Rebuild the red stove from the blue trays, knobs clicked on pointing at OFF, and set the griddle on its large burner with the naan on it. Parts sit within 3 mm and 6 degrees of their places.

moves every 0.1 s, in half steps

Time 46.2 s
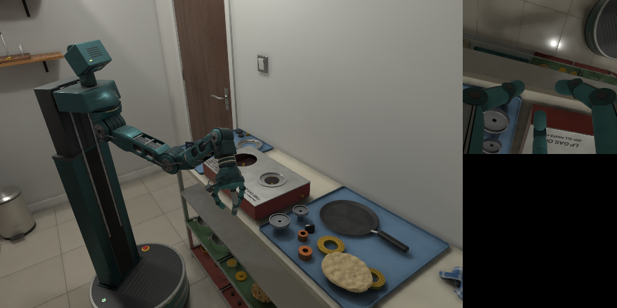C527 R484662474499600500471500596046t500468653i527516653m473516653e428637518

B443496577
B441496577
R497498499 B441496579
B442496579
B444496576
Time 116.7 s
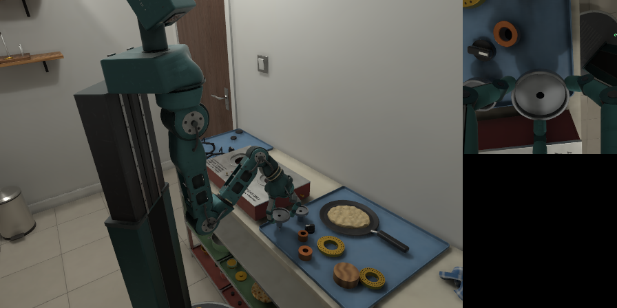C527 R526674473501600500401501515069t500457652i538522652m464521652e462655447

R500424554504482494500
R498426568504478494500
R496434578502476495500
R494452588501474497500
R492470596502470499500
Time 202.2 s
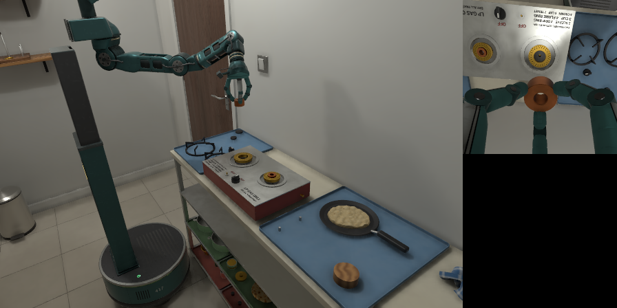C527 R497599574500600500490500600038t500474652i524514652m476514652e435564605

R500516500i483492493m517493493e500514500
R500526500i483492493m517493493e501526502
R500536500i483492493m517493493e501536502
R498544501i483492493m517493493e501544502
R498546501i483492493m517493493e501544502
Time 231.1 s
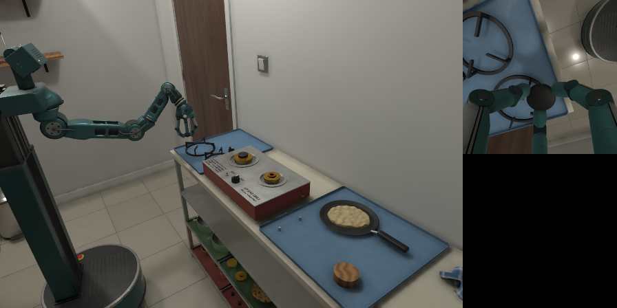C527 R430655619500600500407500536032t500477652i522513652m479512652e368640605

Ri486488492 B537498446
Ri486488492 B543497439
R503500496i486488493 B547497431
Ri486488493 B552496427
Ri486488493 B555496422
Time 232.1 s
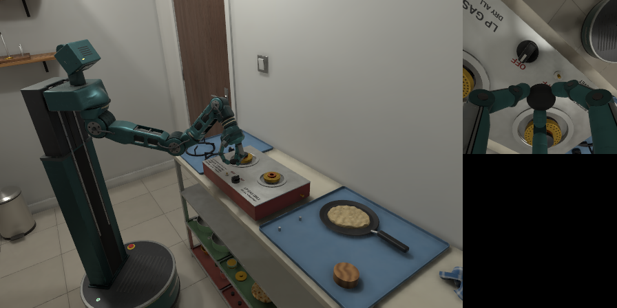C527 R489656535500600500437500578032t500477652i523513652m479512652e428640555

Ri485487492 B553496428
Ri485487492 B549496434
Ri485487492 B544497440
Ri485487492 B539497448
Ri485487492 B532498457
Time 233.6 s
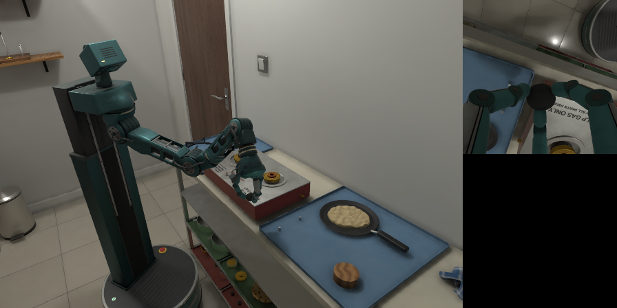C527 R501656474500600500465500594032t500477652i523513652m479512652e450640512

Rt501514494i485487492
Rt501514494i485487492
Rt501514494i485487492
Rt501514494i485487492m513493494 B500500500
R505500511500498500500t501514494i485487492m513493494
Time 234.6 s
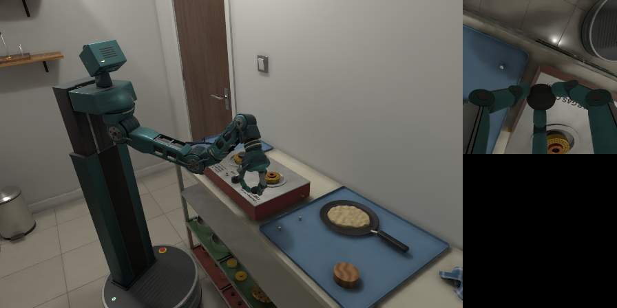C527 R508657487500600500459500591032t500477652i523513652m479512652e453641520

R545504594498486501500t501514494i485487491
R545504594500486500500t501514494i485487492
R544504592502486499500t501514494i486487492
R544506592500486500500t501514494i486487492
R542508589500488500500t501514494i486487492
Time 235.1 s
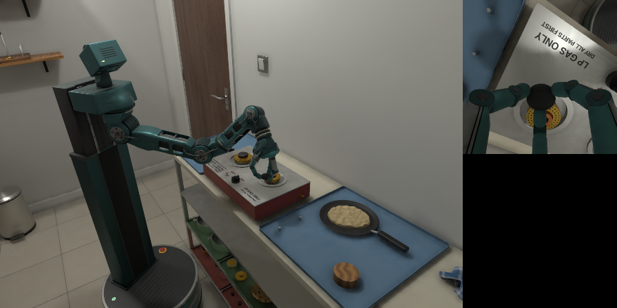C527 R519658512499600499447500585032t500477652i522513652m479512652e457638536

R539510583500488500500t501514494i486487492
R529510564500490500500t501514494i486487492
R519508542t501514494i486487492
R510504520t501514494i486487492
Rt501514494i486487492
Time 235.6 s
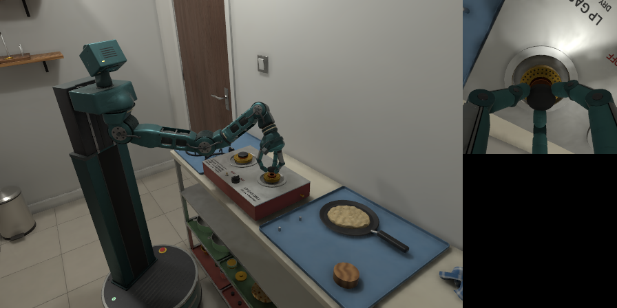C527 R526661527499600499442501581032t500477652i522513652m479512652e459635544

Rt501514494i486487492
Rt501514494i486487492
R497500499500498500500t501514494i486487492
Rt501514494i486487492
R500500500t501514494i486487492
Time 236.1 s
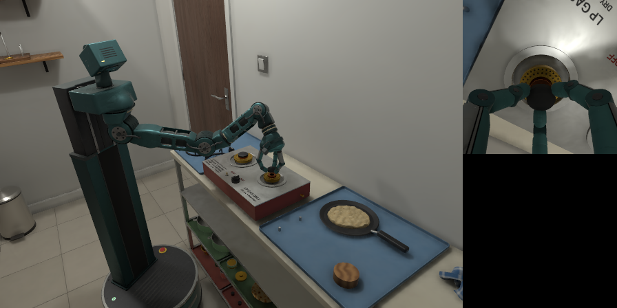C527 R526661527499600499441500581032t500477652i522513652m479512652e459635544

R500502500t501514494i486487492
Rt501514494i486487492
R498504501t501514494i486487492
R498504501t501514494i486487492
R498508501t501514494i486487492
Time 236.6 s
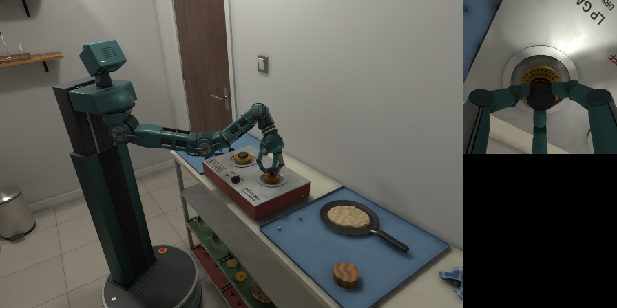C527 R526662527499600499441500581032t500477652i522513652m479512652e459636544

R498510501t501514494i486487492
R499512498t501514494i486487492
R499514498t501514494i486487492
R500512500t501514494i486486492
R500506500t501514494i486486492m512493495
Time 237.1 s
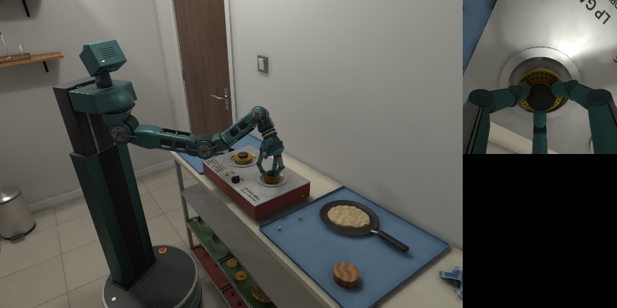C527 R526665527499600499441500581032t500477652i522513652m479512652e458639544

R500502500t501514494i486486492
Rt501514494i486487492
Rt501514494i486486492
Rt501514494i486486492
Rt501512495i487489494m511494496
Rt500505498i495495498m505498498
Rt500499500i501500500m499500500
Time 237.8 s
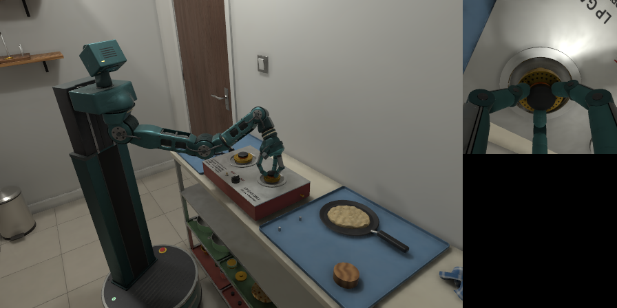C527 R526665527499600499441500581033t500476652i523513652m478513652e458639544

Rt500499500
Rt500498500i501501500m499501500
Rt500498500i501501500m498501500
Rt500497500i503501500m497502500
Rm498501500
Rt500497500i501501500
hold
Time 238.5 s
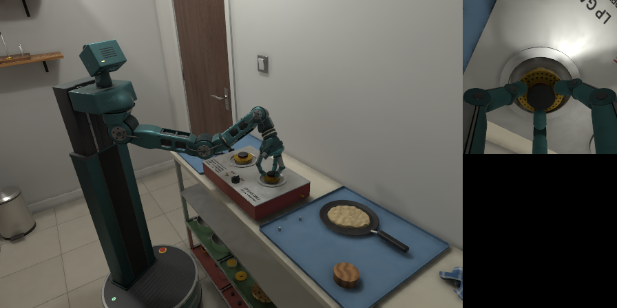C527 R526665527499600499441501581042t500471653i527515652m475515652e458639544

Rm499500500
Rt500499500
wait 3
R500494500e500494500
R500484500e500484500
R500472500e500472500
R498464501e500464500
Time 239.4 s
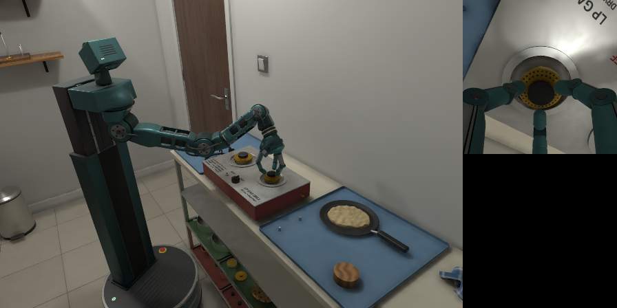C527 R526662527499600499441500581044t500470653i527515652m474515652e458636544

R498454501e500456500
R500448500e502450499
R500446500e502450499
R500454500e502454499
R500458500e500458500
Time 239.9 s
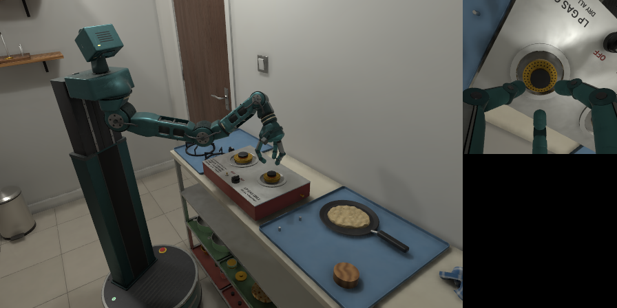C527 R526649527499600499441501581044t500470653i527515652m474515652e458623544

R500458500e500458500
R500456500e500458500
R500460500e500460500
R499462498e500462500
R499462498e500462500
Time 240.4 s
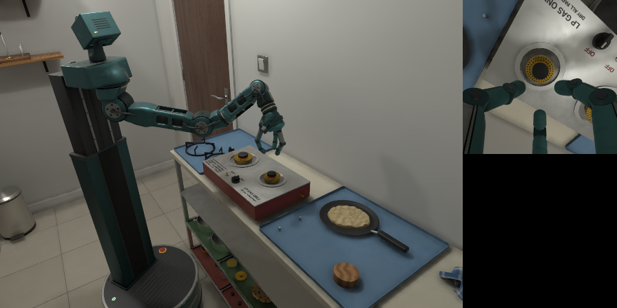C527 R526638527499600499441501581044t500470653i527515652m474515652e458612544

R500462500e500462500
R500462500e500462500
R500462500e500462500
R500462500e500462500
R500464500e500462500
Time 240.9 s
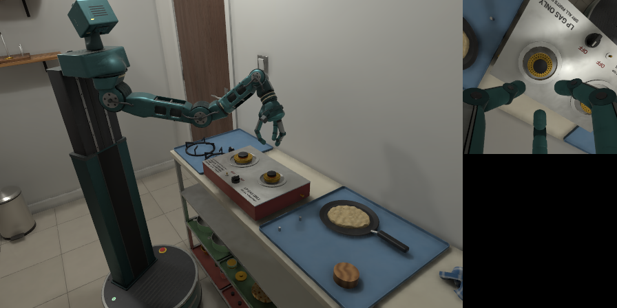C527 R526628527499600499441501581044t500470653i527515652m474515652e458602544

R500462500e500460500
R498460501e500460500
R498456501e500458500
R500456500e500456500
R500456500e500454500
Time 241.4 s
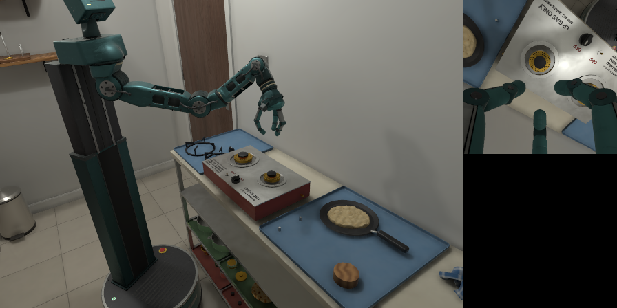C527 R526617527499600499441501581044t500470653i527515652m474515652e458591544

R500456500e500454500
R500456500e500456500
R500462500e500460500
R500470500e497466499
R500480500e499476498
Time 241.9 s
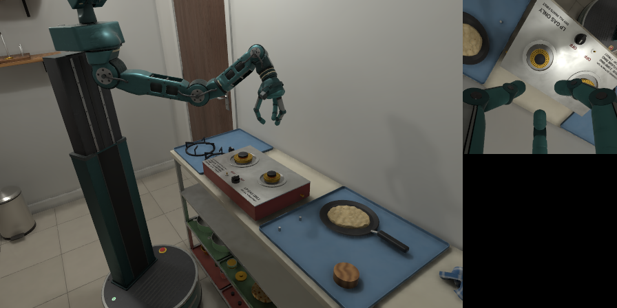C527 R526607527499600499441500581044t500470653i527515652m474515652e458580544

hold
hold
R491506509t500502500i499499500m501499500
R481516521500496500500
R467534541500492500500t500506498i493496498m507496498
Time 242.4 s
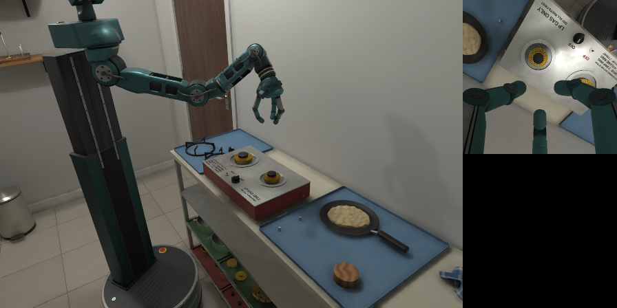C527 R524607529499600499440500580042t500471653i526515652m475515652e457583546

R456546555500490500500t500503500i497498500m502499500
R445554565500490500500t500505498i495497498m505497498
R444556571500488500500t500499501i501500501m499501501
R442560571501486502500
R441560570501486502500t500498501
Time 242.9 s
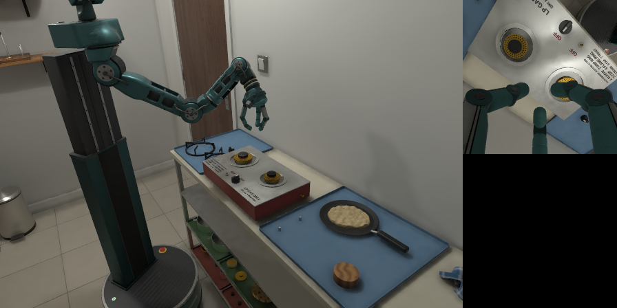C527 R510621546500600499432501573034t500474652i522513652m478513652e446603554

R443560569501484502500
R444560571501484502500
R444560571501484502500
R443558569502482499500
R443558569502482499500
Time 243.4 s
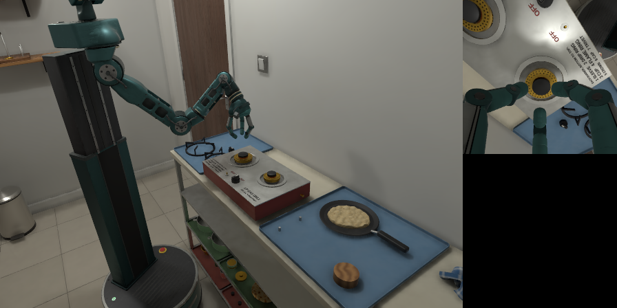C527 R495637565500600499422501562036t500474652i523513652m477513652e430619562

R443560569501482502500
R444560571501480502500
R442560571501478502500
R442558571502478499500
R443558569502478499500
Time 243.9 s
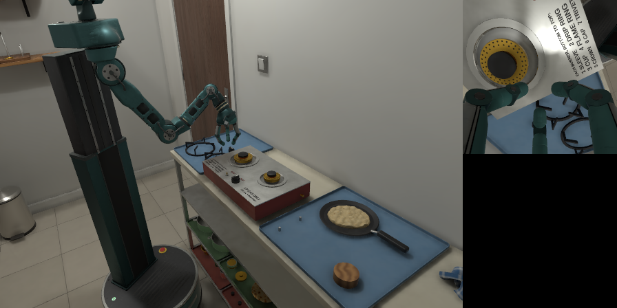C527 R479653583500600499412500547036t500474652i523513652m477513652e413629566

R443560569500478500500
R444560568501478502500
R447560564503478501500
R453558557503480501500
R465546542500486500500
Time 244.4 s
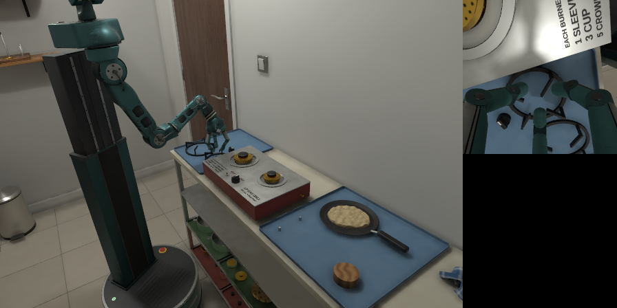C527 R465669600500600500404500528036t500474652i523513652m477513652e400634567

R479530526500492500500
R491514513
R497504504503498501500
hold
R499500498500500500500
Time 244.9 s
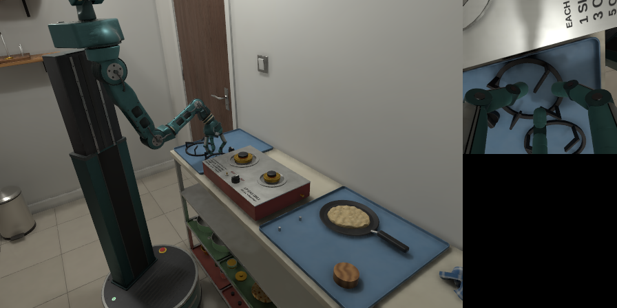C527 R462673604499600500403499524036t500474652i523513652m477513652e398635567

hold
hold
R500504500
R500512500
R498524501
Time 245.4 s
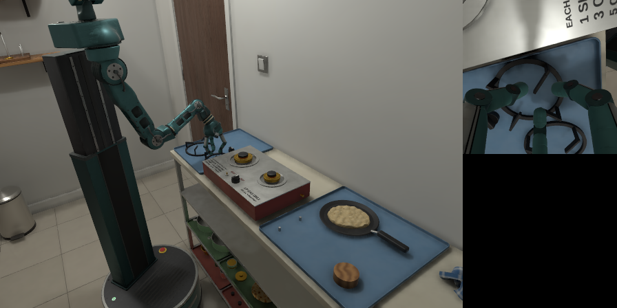C527 R462674604500600500403500525036t500474652i523513652m477513652e398635566

R496530502
R498532501
R498530501
R499524498
R500516500
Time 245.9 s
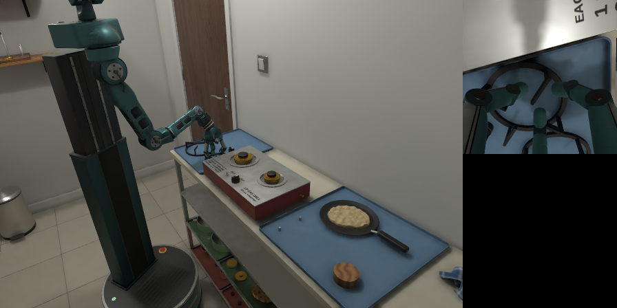C527 R462682604500600500403500524036t500474652i523513652m477513652e396635565

hold
hold
hold
Rt500505500i496498500m504498500
hold
Rt500505500i496497500m504498500
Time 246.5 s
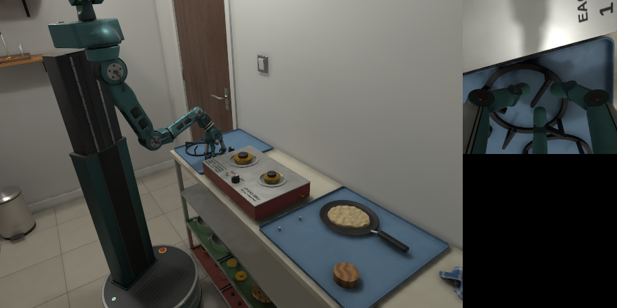C527 R462683604500600500403500525030t500477652i520512653m480512652e396635565

Rt500505500i496497500m504498500
Rt500505500i496497500m504498500
Rt500505500i496497500m504498500
Rt500505500i495497500m504498500
Rt500505500i495497500m504498500
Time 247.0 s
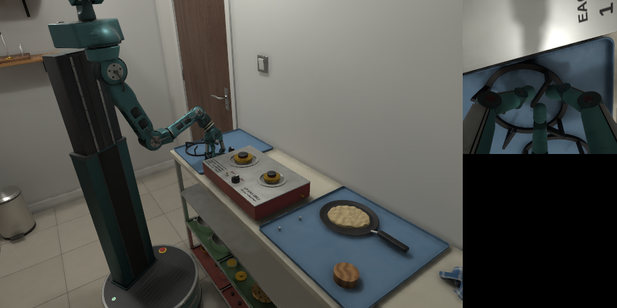C527 R462683604500600500403500525016t500485652i514508653m485509652e396635565

Rt500505500i495497500m504498500
Rt500505500i495497500m504497500
Rt500500499i495497500m504497500
Rt500499499i494497499m501500500
Ri493496498
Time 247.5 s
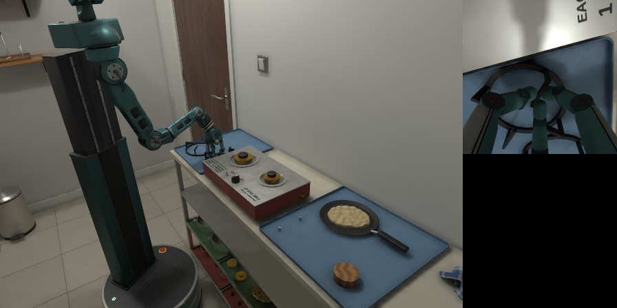C527 R461683604500600500403500525008t500486653i510506654m489506653e396635565

Rt500517492i482490488m517490489
Rt500530482i469482472m532481473
Rt500538472i462478458m538478461
Ri463478460m535480464
Ri464478461m534480465
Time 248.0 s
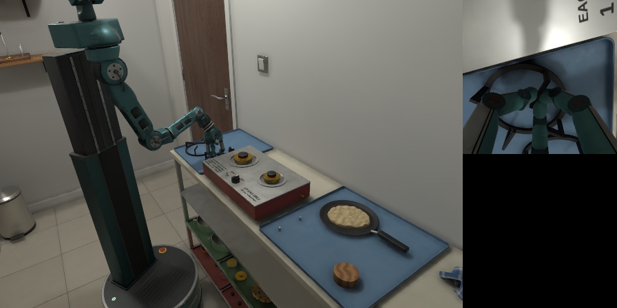C527 R462683604500600500403500525000t500488652i505503651m495503650e396635565

Rt500536473i464478461m533480465
Ri465478461m533480465
Ri465478461m533480465
R499494498i465478461m533479466
R499488498i465478461m533479466
R500472500i465478461m533479466
R500450500i465477462m533479466
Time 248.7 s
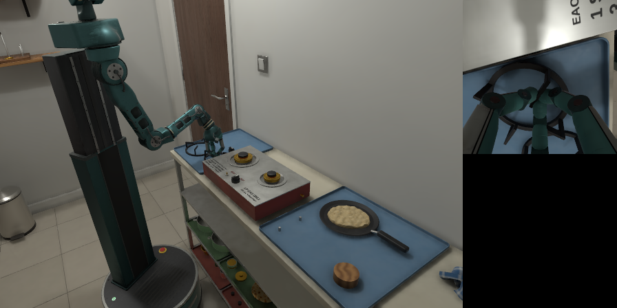C527 R462679604500600500403500525000t500488652i505503651m495503650e396635565

R500430500i466477462m532479466
R500416500i466477462m535480463
R505414497500504500500i466477462
R513422491500510500500i466477463
R528434484502518499500i466477463
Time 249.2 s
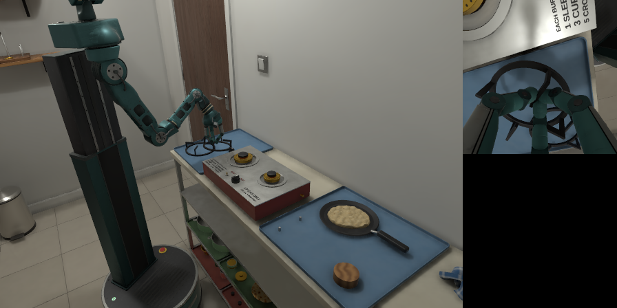C527 R463659603500600500404500529000t500488652i505503651m495503650e401633570

R543446474502526499500i466477463
R552456465502532499500i466477463
R554460460502536499500i467476463
R554464455504538498500t500536472i467476463
R553468454504538498500i467476463
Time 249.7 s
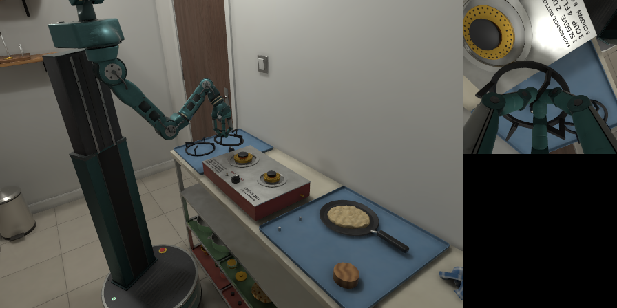C527 R477648593501600502418500557000t500488652i505503651m495503650e414627572

R552476452501536497500i467476463
R551484450501536497500t499536472i467476463
R548492449501536497500t499536472i467476463
R547496447501536497500t499536472i467476463
R546498444501538497500t499536472i467475463
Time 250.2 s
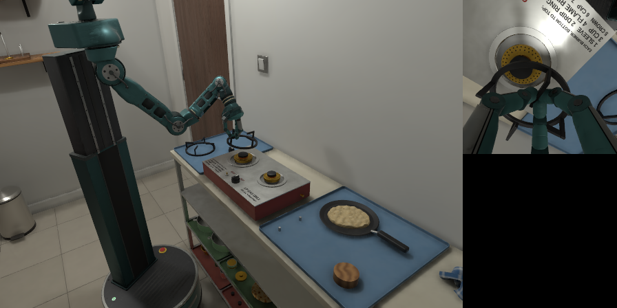C527 R491645580503600502441500581000t500488652i505503651m495503650e425621570

R545498442501538497500t499537472i467475463
R543498438501536497500t499537472i468475463
R542498437500536496500t499537472i468475464
R540498433500536496500t499537472i468475464
R538498432500536496500t499537472i468475464
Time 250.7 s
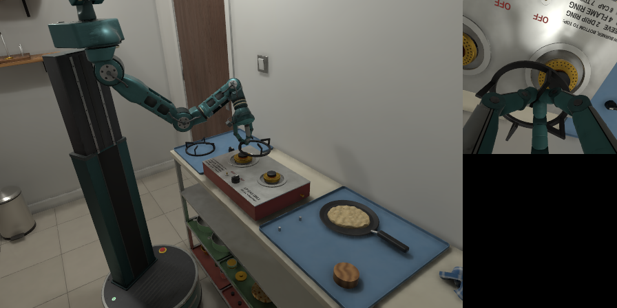C527 R502645563506600501472501596000t500488652i505503651m495503650e434615564

R537498430500538496500t499537472i468475464
R533500428500538496500t499537471i468475464
R532504426500536496500t499537471i469475464
R530510425500536496500t499537471i469475464
R527518424500536496500t499537472i469475465
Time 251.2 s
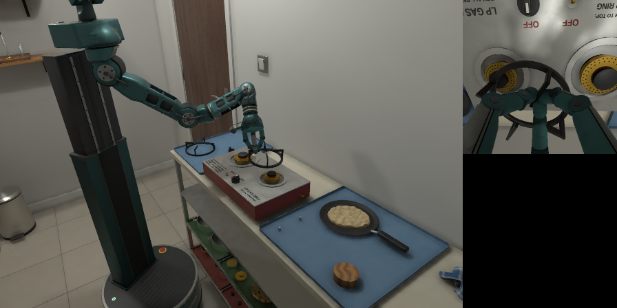C527 R511647543509600499506501600000t500488652i505503651m495503650e443607556

R522526427499534498500t499537471i469474465
R517526440499528498500t499537472i469474465
R513518458499520498500t499537472i469474465
R508510476499512498500t498537471i469474465
Rt498537471i469474465
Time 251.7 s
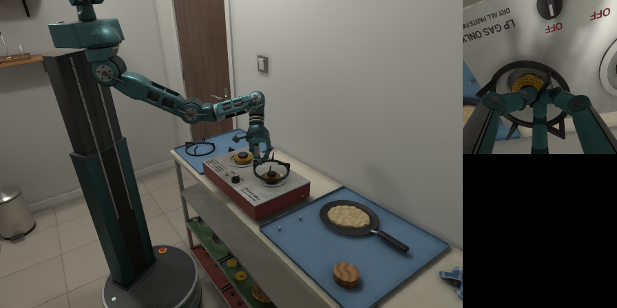C527 R515653531509600497525501597000t500488652i505503651m495503650e448600549

R500498500499500498500t498537471i469474465
Rt498537471i470474465
Rt498537471i470474466
R500500500499500498500t498537471i470474466
R500506500496500497500t498537471i470474466
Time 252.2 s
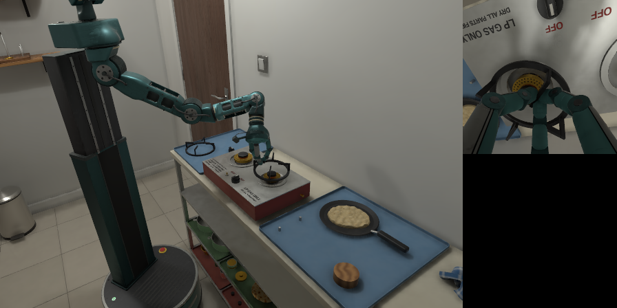C527 R515653531510599496525501597000t500488652i505503651m495503650e448600549

R498516501494500496500t498537471i470474467
R498524501490502498500t498537471i471474467
R499528503490502498500t498537471i471474467
R499528503492500497500t498537471i471474467
R498524501494500496500t498537471i471474468m535479462
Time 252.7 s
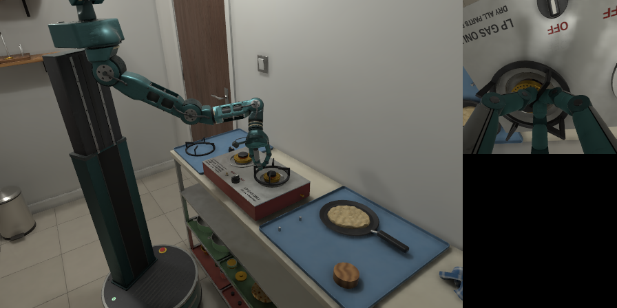C527 R515660531511599489526508596000t500488652i505503651m495503650e447602551

R498518501t498537471i471474468m534479462
R500512500t498537471i472474468m534479462
R500508500t498537471i472474469m534479462
R500504500t498537471i472474469m534479462
Rt498537471i472474469m534479462
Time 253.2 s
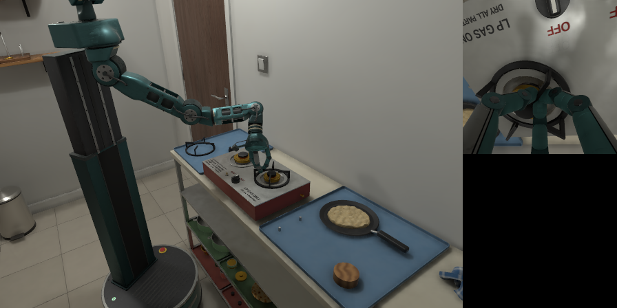C527 R515663531512599488526508596000t500488652i505503651m495503650e447602551

Rt498537471i472474470m534479462
Rt498537471i473474470m534479462
Rt498537471i473474470m534479461
R500500500500500500500t499521488i484487488m520487484
Rt500499500i499500500m501500500
Ri501500500m499500500
Rt500499499i501501499m499501499
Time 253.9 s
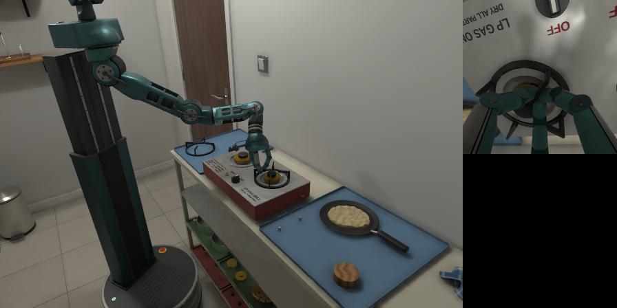C527 R515663532512599488526508596004t500485653i507504652m493504651e447602552

Rt500500499i501501499m499501499
Rt500499499i502501499m499501499
Rt500497499i506504500m495503501
Rt500496500i507504501m493504502
Rt500497500
Rt500501501m497502502
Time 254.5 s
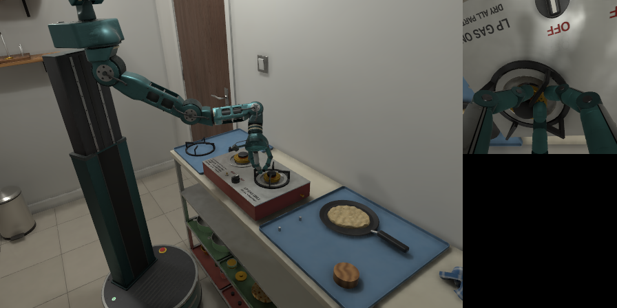C527 R515663532512599488526508596017t500481652i514508652m487508651e447602551

hold
hold
hold
hold
R500492500
R500480500
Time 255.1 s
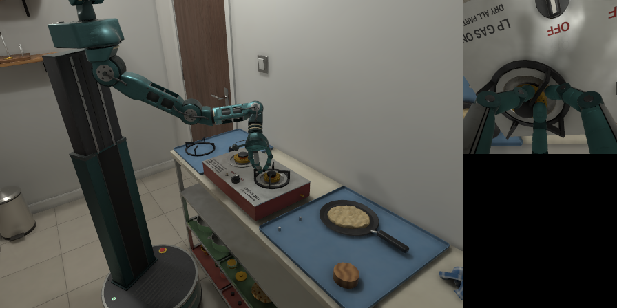C527 R515662532512599488526508596017t500483653i515509652m485508653e447602551

R498464505500498500500
R496454513501492502500t500498500i502501500m498501500
R489460537502480504500t500492500i507504500m493504500
R481472561502466504500t500487500i511507500m488507500
R473490585503452505500t500486500i512507500m488507500
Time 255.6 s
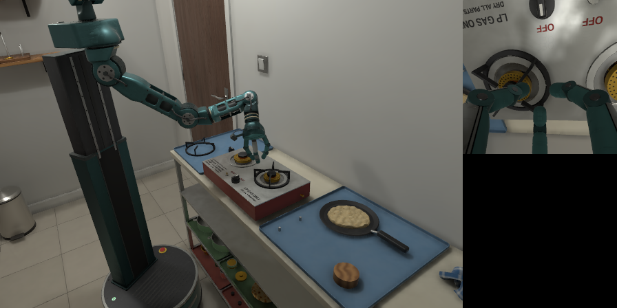C527 R512653541512599491508508599036t500473653i522513652m477513652e443607555

R470502597503444505500
R470508602503440505500
R470508602504440507500m498501500
R471508604502440508500
R470508602501440506500
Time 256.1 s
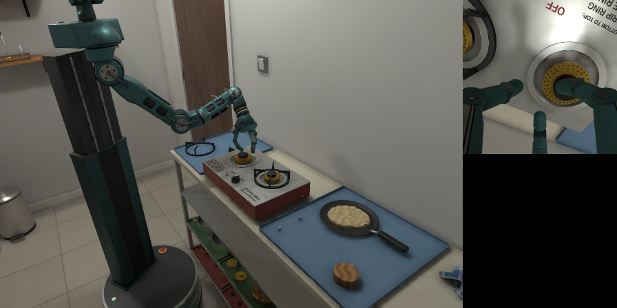C527 R504655569508600499454505589050t500466653i529517652m471517653e432617564

R469512603501440506500
R471516604501440506500
R471520604499440507500
R470524602499440507500
R471528599498444505500
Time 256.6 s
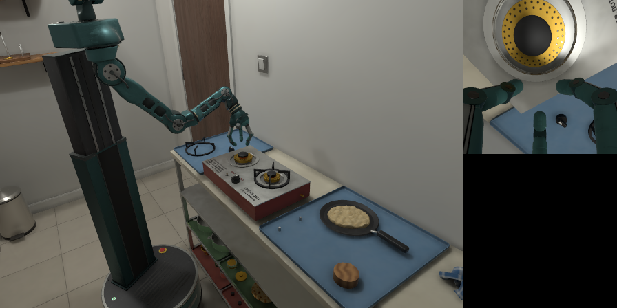C527 R495660596502600500414501551050t500466653i529517652m471517653e424620573

R470528597500450504500
R470532597499458503500
R472536597501466502500
R473544594500474500500
R472548592502480499500
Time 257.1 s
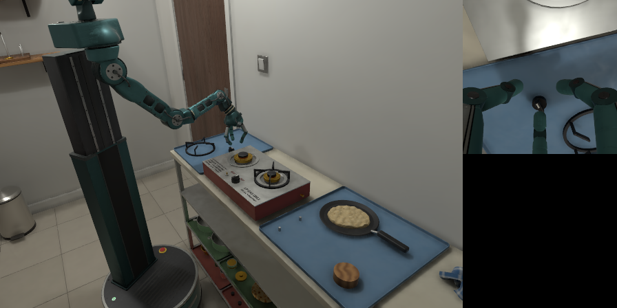C527 R488670621500600499402500520050t500466653i529517652m471517653e420619582

R475548589502482499500
R478544580502484499500
R483532560502488499500
R487522538502492499500
R494510519
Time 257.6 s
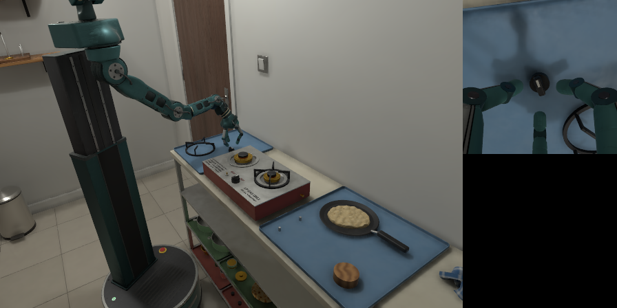C527 R483679638500600500400500509050t500466653i529517652m471517653e419613592

hold
hold
R501500497
hold
hold
R499508498
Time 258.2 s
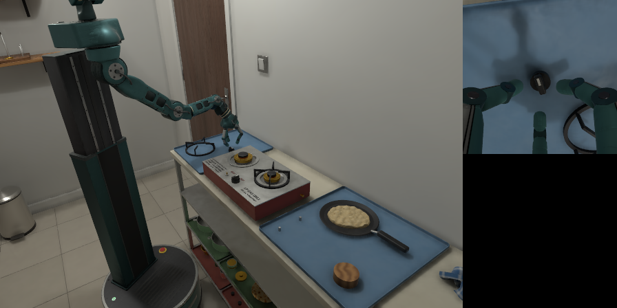C527 R483679638500600500400500509050t500466653i529517652m471517653e419613592

R499516498
R501528497
R502534499
R500538500
R500534500
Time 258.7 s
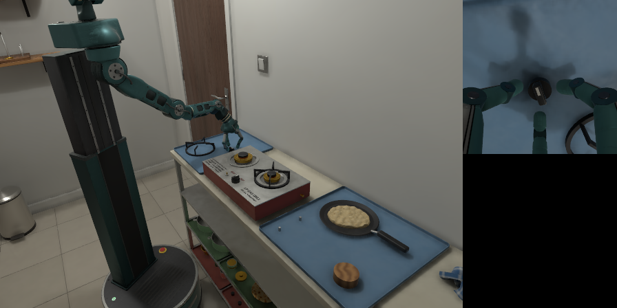C527 R483687637500600500400500509050t500466653i529517652m471517653e421611594

R500526500
R500516500
R501506502500500500500
hold
R500500500
